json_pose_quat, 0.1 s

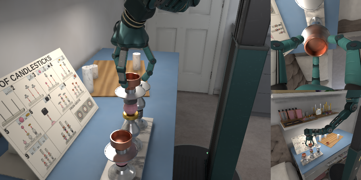R 268 470 1030, 0 0 -100, -82 57 0, 65, tips 0 -41 153, 35 20 152, -35 20 153. Base. Camera 112 1040 1285, 21 -87 -45, -97 -24 1
{"arm": {"position": [0.268, 0.470, 1.030], "rotation": [0.001, -0.462, 0.887, 0.002], "gripper": 0.065, "thumb": [0.000, -0.041, 0.153], "index": [0.035, 0.020, 0.152], "middle": [-0.035, 0.020, 0.153]}, "base": [0.000, 0.000, 0.000]}

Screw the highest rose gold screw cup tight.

{"arm": {"rotation": [0.001, -0.542, 0.841, 0.002], "gripper": 0.061, "thumb": [0.000, -0.039, 0.152], "index": [0.032, 0.018, 0.152], "middle": [-0.032, 0.018, 0.152]}}
